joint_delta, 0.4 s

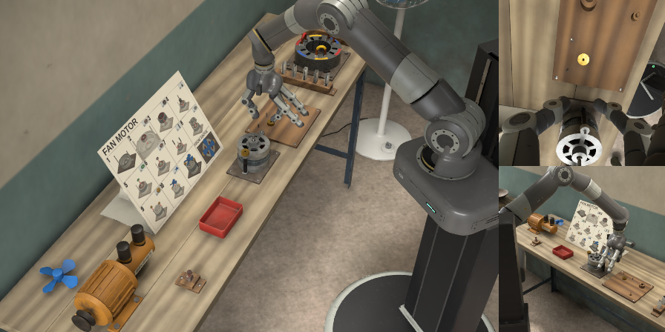R joints 59 52 -17 83 3 57 127, 274 -593 106, -1 2 -100, -73 69 2, 37, tips 0 -31 176, 30 124 157, 0 29 178, -30 125 157. Torso joints 829. Base. Camera 1038 910 1442, -31 -66 -68, -90 43 -1

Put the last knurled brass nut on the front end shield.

R553564494422507518469501t500500500i500500500m500500500r500499500 B500500500
